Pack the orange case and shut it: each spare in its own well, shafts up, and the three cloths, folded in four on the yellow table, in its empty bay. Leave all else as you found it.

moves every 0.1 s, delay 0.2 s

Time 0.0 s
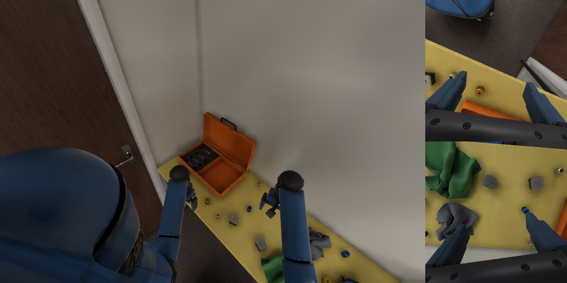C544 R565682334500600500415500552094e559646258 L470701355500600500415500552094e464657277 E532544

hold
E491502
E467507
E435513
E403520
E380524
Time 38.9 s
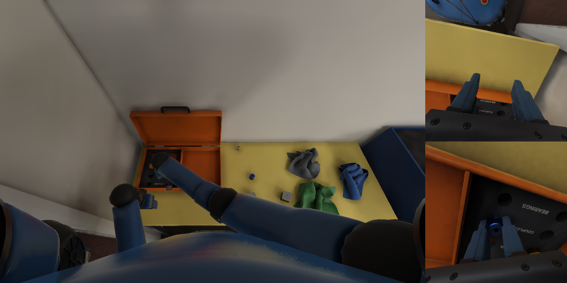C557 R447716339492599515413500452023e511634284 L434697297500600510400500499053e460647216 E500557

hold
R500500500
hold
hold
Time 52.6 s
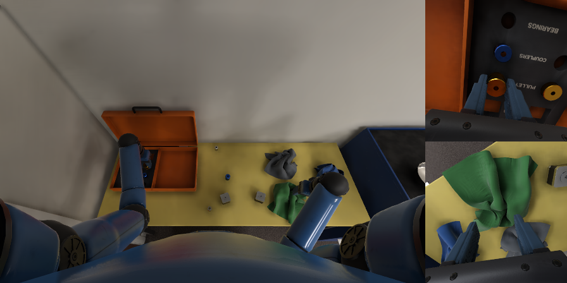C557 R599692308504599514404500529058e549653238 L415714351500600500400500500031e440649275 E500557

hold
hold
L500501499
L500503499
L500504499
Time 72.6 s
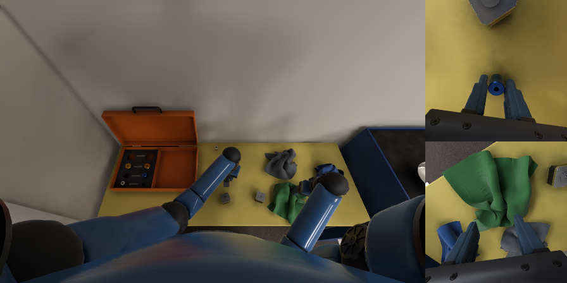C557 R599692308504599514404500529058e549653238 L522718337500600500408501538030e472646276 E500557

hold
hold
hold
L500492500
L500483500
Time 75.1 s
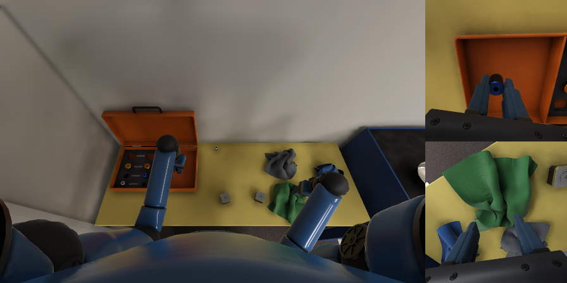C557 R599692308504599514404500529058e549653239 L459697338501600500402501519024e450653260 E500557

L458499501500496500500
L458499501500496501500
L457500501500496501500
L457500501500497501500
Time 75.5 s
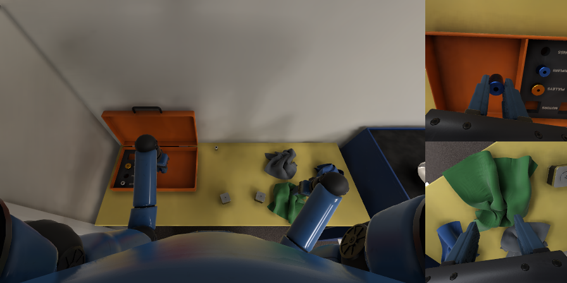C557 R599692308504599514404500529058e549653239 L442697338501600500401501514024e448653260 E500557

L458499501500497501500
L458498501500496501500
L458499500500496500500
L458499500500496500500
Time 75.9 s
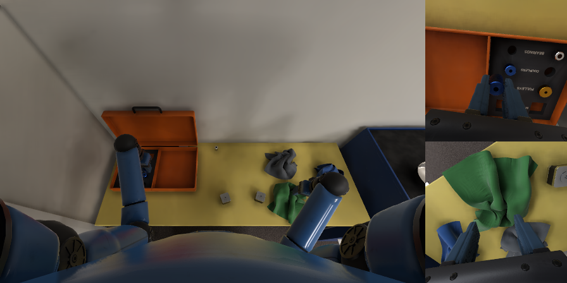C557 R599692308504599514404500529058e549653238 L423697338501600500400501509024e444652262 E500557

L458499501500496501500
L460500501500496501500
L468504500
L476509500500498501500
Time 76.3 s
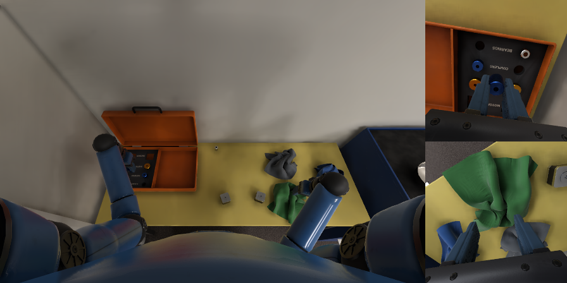C557 R599692308504599514404500529058e549653238 L402697338501600500400501502024e439651268 E500557

L484515500
L489519500
L492517500
L495513500
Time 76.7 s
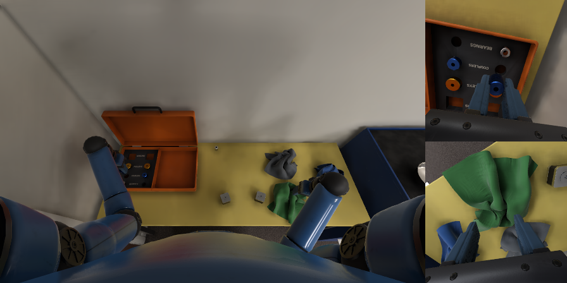C557 R599692308504599514404500529058e549653238 L392702338500600500400500499024e435650271 E500557

L498507500
hold
hold
hold
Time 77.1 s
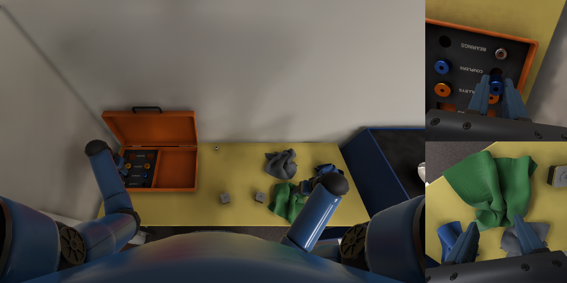C557 R599692308504599514404500529058e549653238 L390707338500600500400500499024e434649271 E500557

hold
L500503500
L500506500
L500507500
L500507499
L500507499
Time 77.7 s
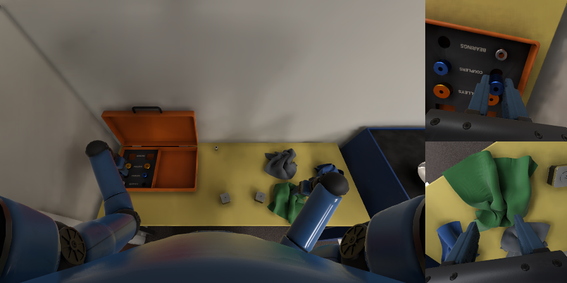C557 R599692308504599514404500529058e549653238 L390708338500600500400500499024e434649271 E500557

L500506499
L500503500
hold
L500500500
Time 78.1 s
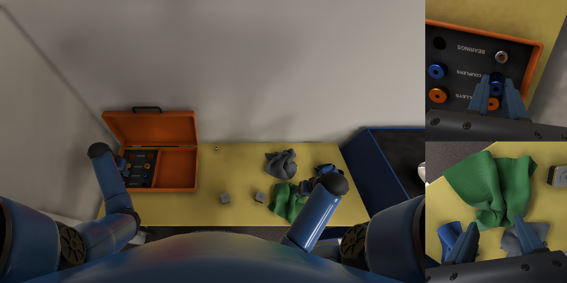C557 R599692308504599514404500529058e549653238 L390711338500600500400500499024e434649271 E500557

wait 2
L500501500
L500503500
L500504500
L500504500
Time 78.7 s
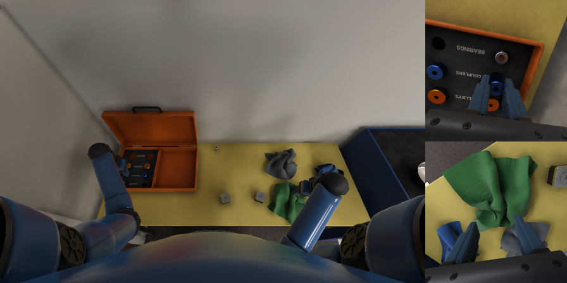C557 R599692308504599514404500529058e549653238 L390712338500600500400500499024e434649271 E500557

hold
hold
hold
L500501499
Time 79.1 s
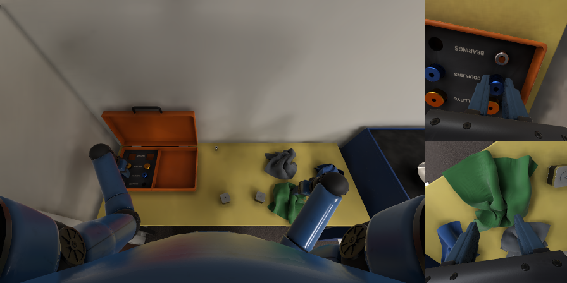C557 R599692308504599514404500529058e549653238 L390714338500600500400500499024e434649271 E500557

L500503499
L500504500
L500504500
L500504500
L500504500
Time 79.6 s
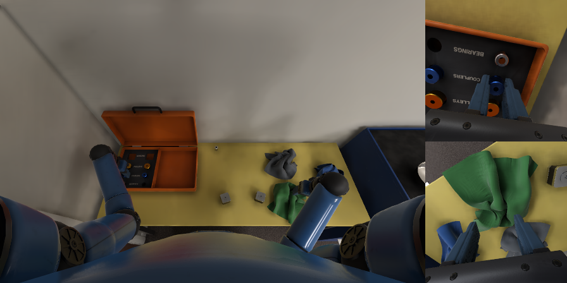C557 R599692308504599514404500529058e549653238 L390715338500600500400500499024e434649271 E500557

hold
hold
L500500500500500500510
L500500500500500500509
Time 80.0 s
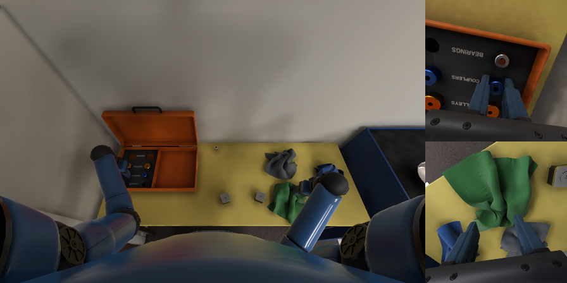C557 R599692308504599514404500529058e549653239 L390716338500600500400500499024e433649271 E500557

hold
L500499500
hold
hold
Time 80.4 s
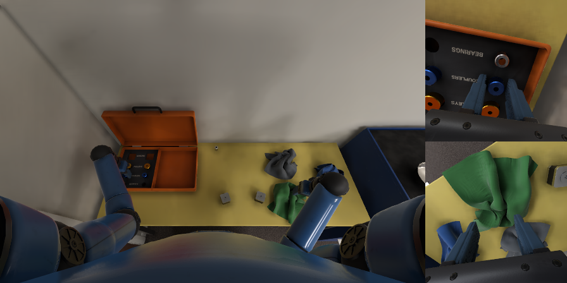C557 R599692308504599514404500529058e549653238 L390716338500600500400500499034e434649271 E500557

hold
hold
L500493500
L500484500
L500475500
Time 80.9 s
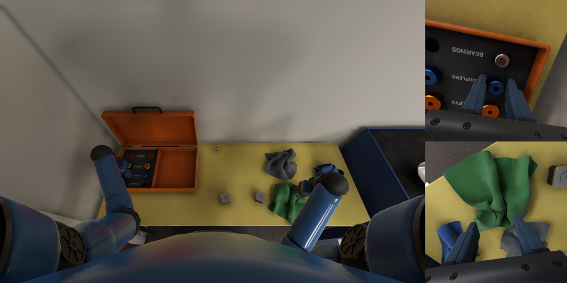C557 R599692308504599514404500529058e549653238 L390716338500600500400500499033e434649271 E500557

L502470500
L508470501500501499500
L515474503
L526483505501502500500
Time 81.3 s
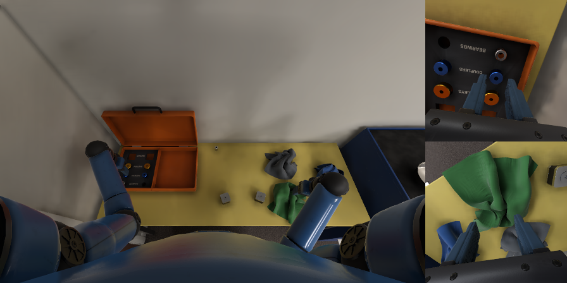C557 R599692308504599514404500529058e549653238 L390708338500600500400500499033e434650271 E500557

L536492507502504500503
L541496508502504499500
L542497509502504499500
L542498509503504499500
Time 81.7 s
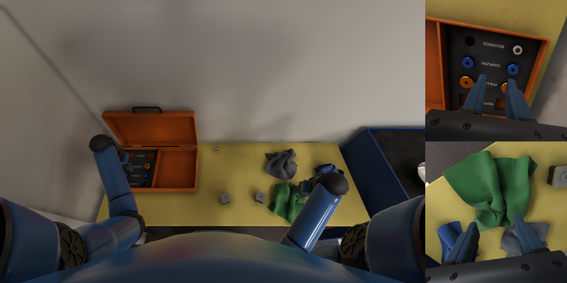C557 R599692308504599514404500529058e549653238 L399698340500600501400500502033e438651269 E500557

L542498509503504499500
L542498508502504499500
L542497508502504499500
L542497509502504499500
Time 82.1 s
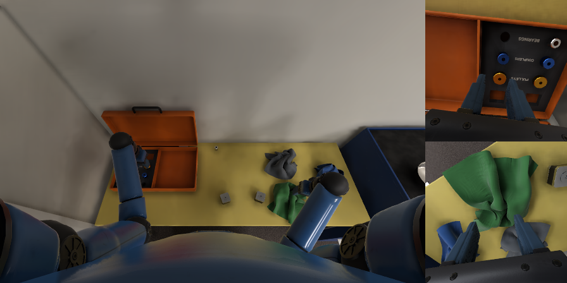C557 R599692308504599514404500529058e549653238 L420697344501600506400501509036e443652266 E500557

L542498509502504499500
L542498509503504499500
L542497509503504499503
L542497508502505499500
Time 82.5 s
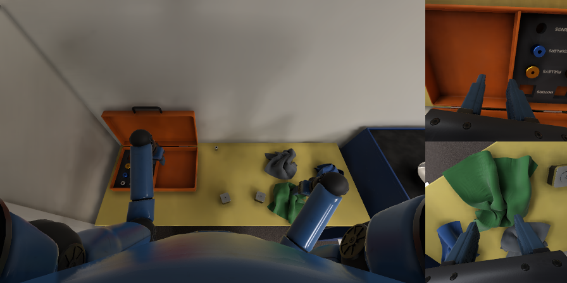C557 R599692308504599514404500529058e549653238 L439696348502600508401501515036e447652265 E500557

L542497508502505499500
L542498509503504499500
L542498509503504499504
L541498509502504499500
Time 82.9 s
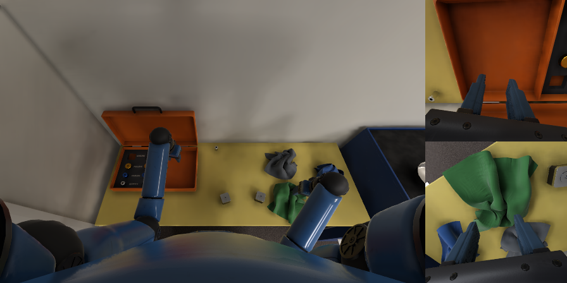C557 R599692308504599514404500529058e549653239 L456695352503599511402501522036e450652267 E500557

L541499511502504499500
L538503515
L536508518501501500500
L534511522
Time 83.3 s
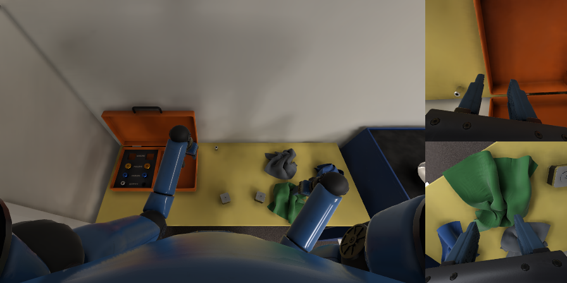C557 R599692308504599514404500529058e549653238 L474694356505599515404500527040e455650271 E500557

L532513524
L531513524
L530513524
L527512521
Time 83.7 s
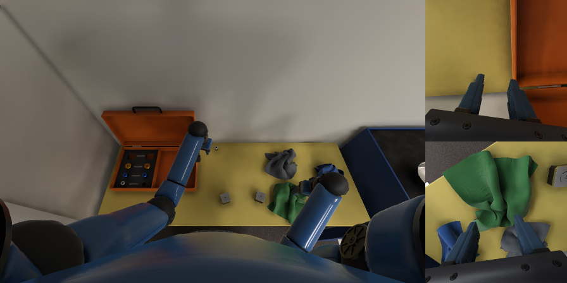C557 R599692308504599514404500529058e549653238 L492699366505599516404500529040e461646282 E500557

L522510518
L516507514
L511504509
L506502504
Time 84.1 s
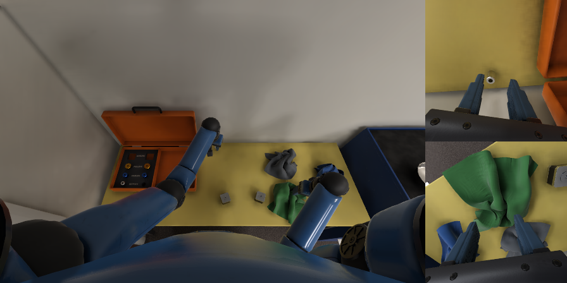C557 R599692308504599514404500529058e549653238 L503704374505599516404500529040e469639293 E500557

hold
hold
L500505502
L500510505500500500496
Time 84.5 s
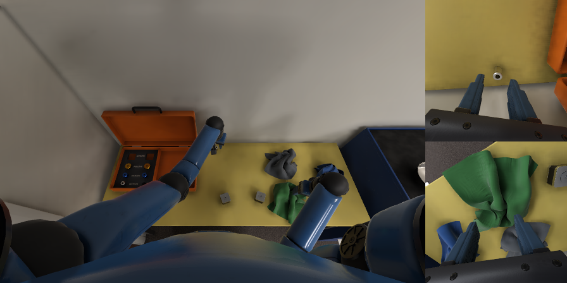C557 R599692308504599514404500529058e549653238 L507706378505599516404500529040e471636297 E500557

L500514506
L500517506
L500518504
L500516502
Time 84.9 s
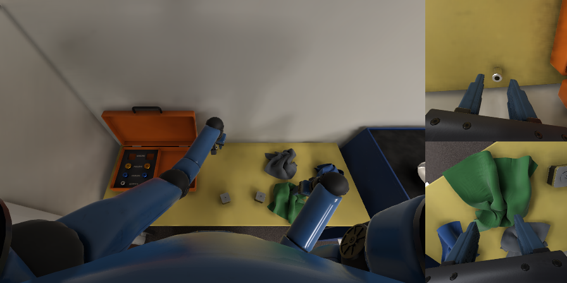C557 R599692308504599514404500529058e549653239 L507709379505599516404500529040e472634299 E500557

L500513500
L500510500
L500506500
hold
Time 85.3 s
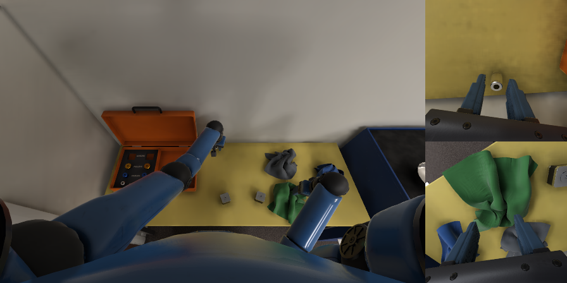C557 R599692308504599514404500529058e549653238 L507717381505599516404500529036e474630303 E500557

hold
L500500499500500500494
hold
hold
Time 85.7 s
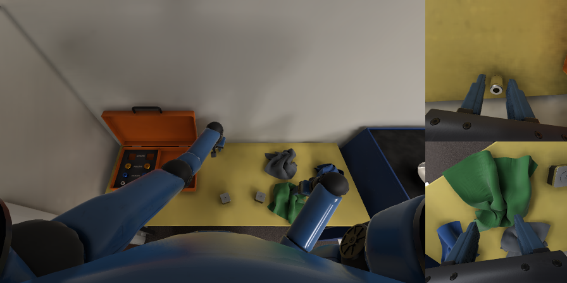C557 R599692308504599514404500529058e549653238 L507719381505599516404500529036e474629305 E500557

hold
L500499500500500500494
hold
L500500500500500499494
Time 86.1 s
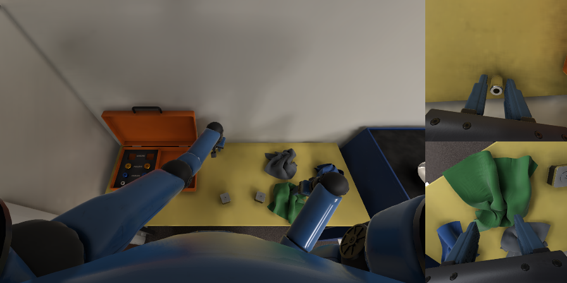C557 R599692308504599514404500529058e549653238 L507719381505599516404500529030e474629304 E500557

hold
L500499500500500500494
L500499500
hold
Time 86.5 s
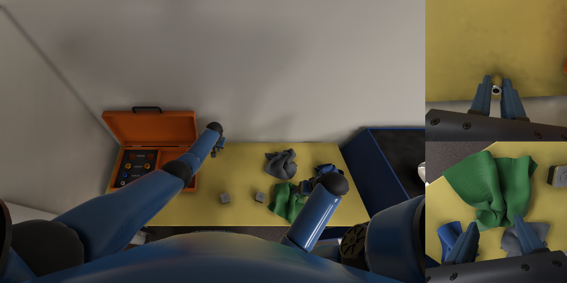C557 R599692308504599514404500529058e549653238 L507719381506599516404501529018e474629304 E500557

hold
L500492500500500500494
L500483499
L500476498
L499471497
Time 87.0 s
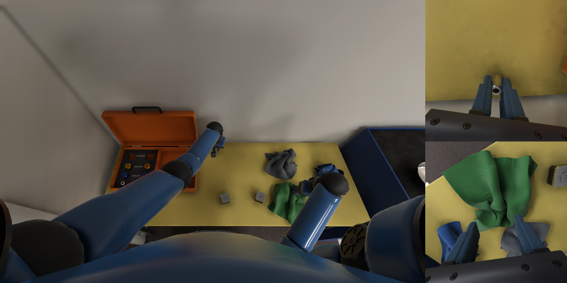C557 R599692308504599514404500529058e549653238 L507717381505599516404501529018e474630303 E500557

L496468495
L491469493
L481478489500499500500
L472489484500497500500
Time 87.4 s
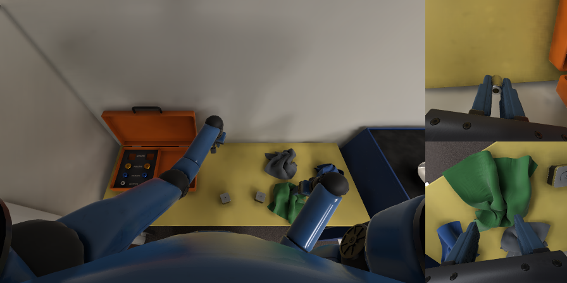C557 R599692308504599514404500529058e549653238 L507705380506598516404501529018e471635298 E500557

L465495481499496500500
L462498480499496501500
L461500479500496501500
L462500479500496500500
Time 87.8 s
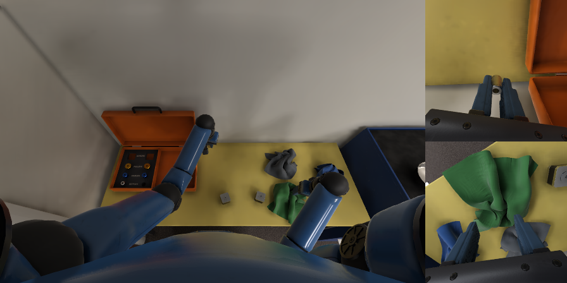C557 R599692308504599514404500529058e549653238 L498698374505598517404501526018e464643289 E500557

L462499479500496500500
L462499479500496501500
L462500479499496501500
L463500480499497500500
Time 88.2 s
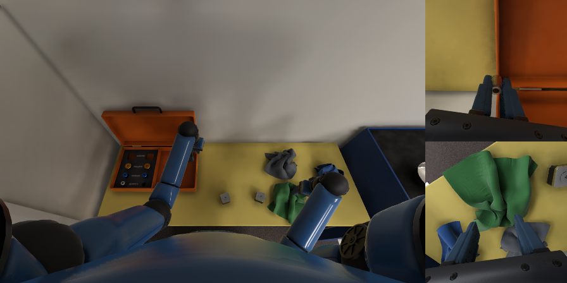C557 R599692308504599514404500529058e549653238 L479698364504598517402501520018e456649277 E500557

L463499480500497500500
L462499479500496500500
L462499479500496501500
L462499479500496501500
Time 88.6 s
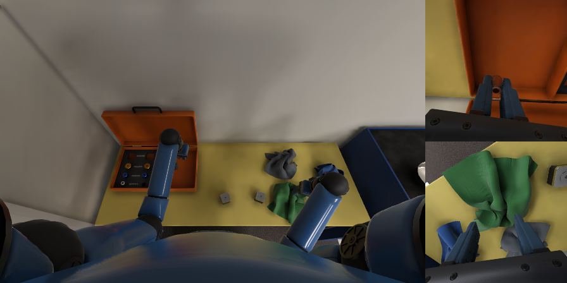C557 R599692308504599514404500529058e549653238 L464698356503599517401501515018e451652266 E500557

L462499480500496500500
L462499480500496500500
L463499479500496501500
L463499479500496501500
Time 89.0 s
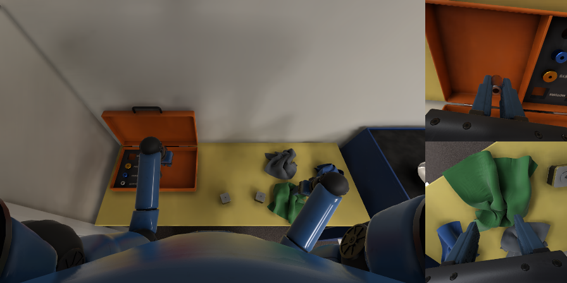C557 R599692308504599514404500529058e549653239 L445697345502598517400501509018e448653257 E500557

L463499480500497501500
L464500481499497501500
L470503484499497500500
L477509487500498500500
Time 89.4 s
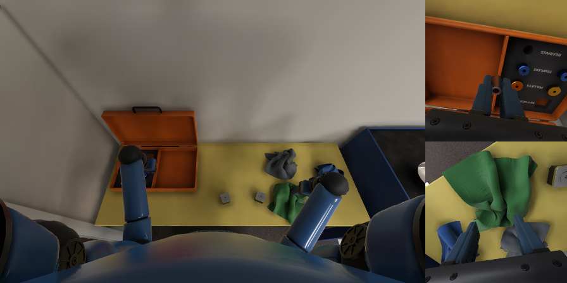C557 R599692308504599514404500529058e549653239 L428697336501598518400501503018e448654250 E500557

L484515490500499501500
L489518493
L492517495
L494513497
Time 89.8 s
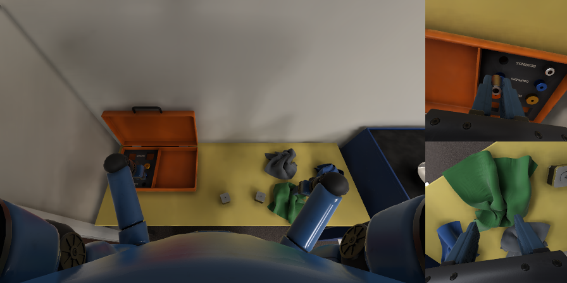C557 R599692308504599514404500529058e549653238 L418701330501599517400501500018e449654247 E500557

L497507498
hold
hold
hold
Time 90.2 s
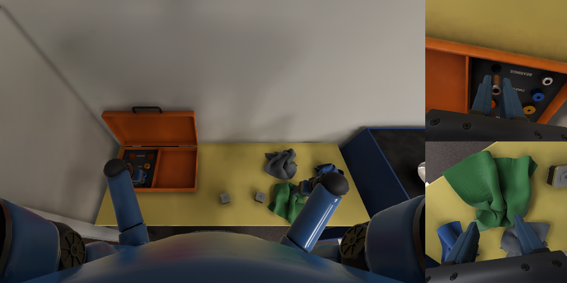C557 R599692308504599514404500529058e549653238 L415706328500599517400500500018e449654246 E500557

hold
L500504500
L501508499
L501509498
L500509498
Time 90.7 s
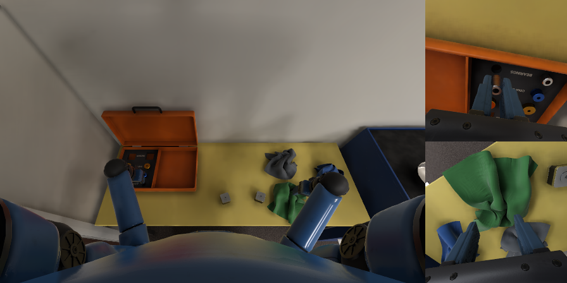C557 R599692308504599514404500529058e549653239 L415707328500599517400500500018e449654246 E500557

L500508499
L501507499
L501504499
hold
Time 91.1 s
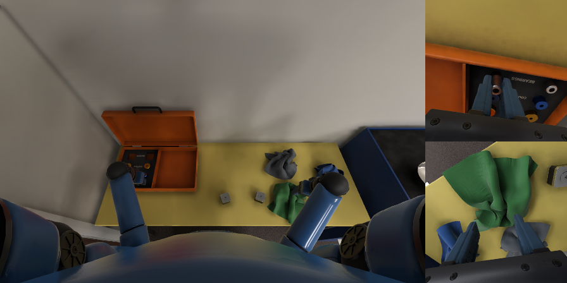C557 R599692308504599514404500529058e549653239 L415711327500599517400500500018e450654246 E500557

L500500500
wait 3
L499501500
L499503500
L500504500
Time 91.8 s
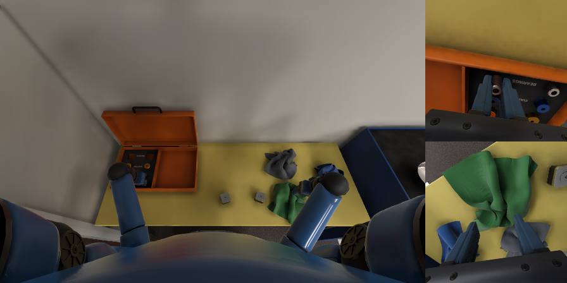C557 R599692308504599514404500529058e549653238 L415713327500599517400500500018e450654245 E500557

L500503501
L500502501
hold
hold
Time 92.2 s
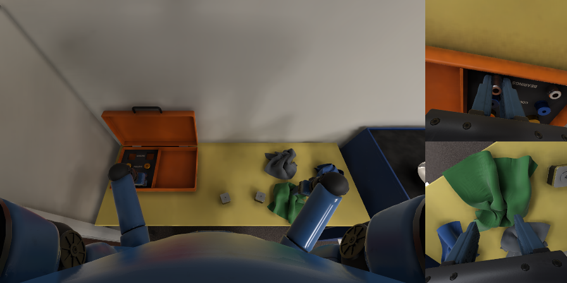C557 R599692308504599514404500529058e549653238 L415714327500599517400500500018e450654245 E500557

hold
L500501499
L500503499
L500504500
L500504500
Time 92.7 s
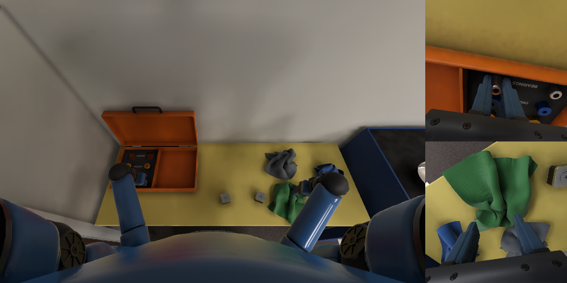C557 R599692308504599514404500529058e549653238 L415715327500599517400500500018e450654245 E500557

L500504500
L500504500
hold
hold
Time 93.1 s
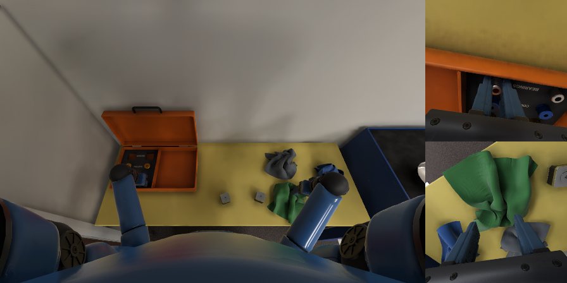C557 R599692308504599514404500529058e549653239 L415716327500599517400500500018e450654246 E500557

hold
L500503500500499500510
L500502500
hold
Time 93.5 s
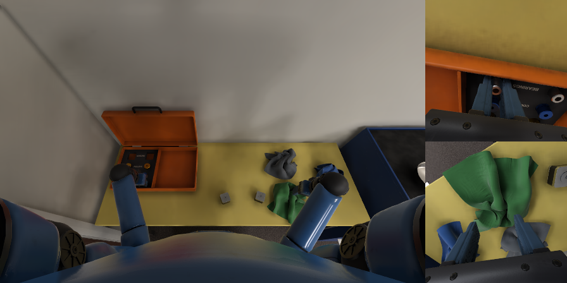C557 R599692308504599514404500529058e548653239 L415716328500599517400500500018e449654246 E500557

hold
hold
hold
hold
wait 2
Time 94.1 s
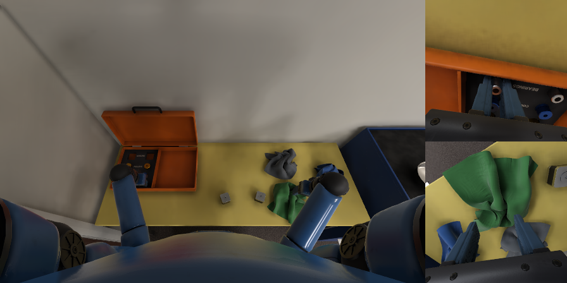C557 R599692308504599514404500529058e549653239 L415716328500599517400500499023e450654246 E500557

hold
L501495500
L501487500
L501477500
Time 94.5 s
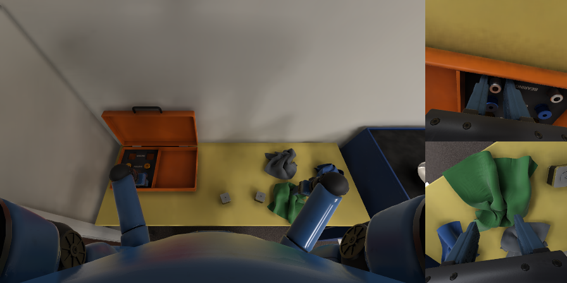C557 R599692308504599514404500529058e549653239 L415716327500599517400500499028e450654246 E500557

L502471499500500500503
L507470498
L514474497499499499506
L525483495499497499500
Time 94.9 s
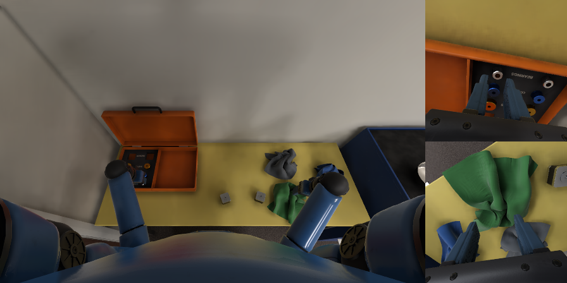C557 R599692308504599514404500529058e549653238 L416707327500599517400500499028e450654245 E500557

L535491493499496500504
L539496492499495500500
L540497492499495499505
L541498491499496499500
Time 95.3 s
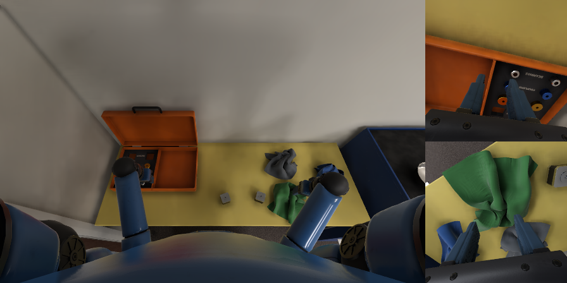C557 R599692308504599514404500529058e549653238 L428699325499599516400500494038e451653241 E500557

L541498491499496499504
L541498492499495499500
L542498492499495499504
L542498492499495499500
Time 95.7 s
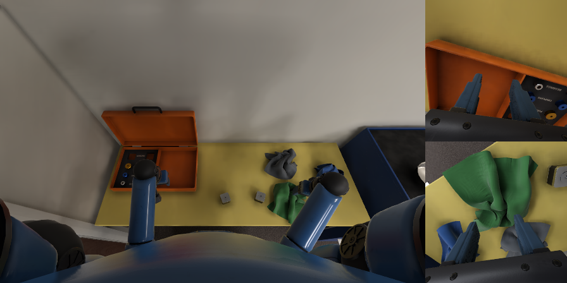C557 R599692308504599514404500529058e549653239 L446697321498599514401500487047e449653234 E500557

L541498492499495499504
L541497492499496499500
L542497492499496499505
L542498492498495499500
